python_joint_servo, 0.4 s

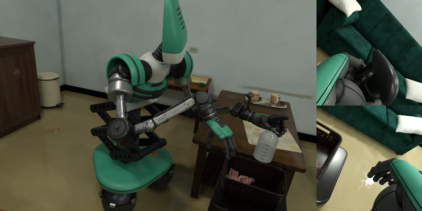R joints 74 36 -35 113 36 -93 37, 641 -146 685, 0 0 -100, 99 10 0, 73, tips 15 3 124, 21 91 125, 4 91 125, -12 91 122, -28 92 108. L joints 45 13 -12 104 -11 -38 112, 768 179 706, 80 -58 -16, -58 -81 4, 37, tips 15 -18 124, 21 -73 125, 4 -67 125, -12 -66 121, -28 -71 109. Torso joints 13. Base. Camera 955 -940 1183, -58 72 -38, 76 65 8
right.servo_j([1.285, 0.626, -0.615, 1.974, 0.629, -1.625, 0.649])
right.gripper.move(0.073)
right.move_thumb(0.015, 0.003, 0.124)
right.move_index(0.021, 0.091, 0.125)
right.move_middle(0.004, 0.091, 0.125)
right.move_ring(-0.012, 0.091, 0.122)
right.move_little(-0.028, 0.092, 0.108)
left.servo_j([0.780, 0.233, -0.201, 1.818, -0.191, -0.670, 1.956])
left.gripper.move(0.037)
left.move_thumb(0.015, -0.018, 0.124)
left.move_index(0.021, -0.073, 0.125)
left.move_middle(0.004, -0.067, 0.125)
left.move_ring(-0.012, -0.066, 0.121)
left.move_little(-0.028, -0.071, 0.109)
torso.move(0.013)
base.move(0.000, 0.000, 0.000)

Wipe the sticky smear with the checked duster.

right.servo_j([1.342, 0.461, -0.761, 1.859, 0.466, -1.647, 0.800])
left.servo_j([0.577, 0.253, -0.019, 2.030, -0.181, -0.748, 1.985])
left.gripper.move(0.022)
left.move_thumb(0.017, -0.025, 0.124)
left.move_index(0.021, -0.069, 0.124)
left.move_middle(0.004, -0.064, 0.124)
left.move_little(-0.028, -0.069, 0.109)
